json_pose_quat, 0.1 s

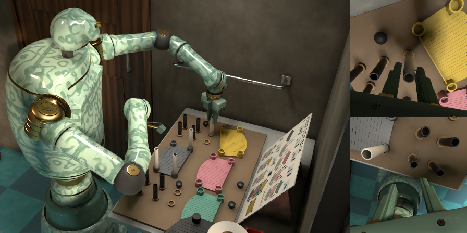R 318 -60 145, 1 0 -100, 24 -97 1, 40. L 581 263 103, 1 1 -100, 69 -72 0, 25. Base. Camera 552 -1130 1114, -8 81 -59, 99 11 2
{"right": {"position": [0.318, -0.060, 0.145], "rotation": [0.002, 0.993, 0.121, 0.005], "gripper": 0.040}, "left": {"position": [0.581, 0.263, 0.103], "rotation": [0.001, -0.928, -0.373, -0.005], "gripper": 0.025}, "base": [0.000, 0.000, 0.000]}

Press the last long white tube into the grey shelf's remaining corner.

{"left": {"gripper": 0.000}}
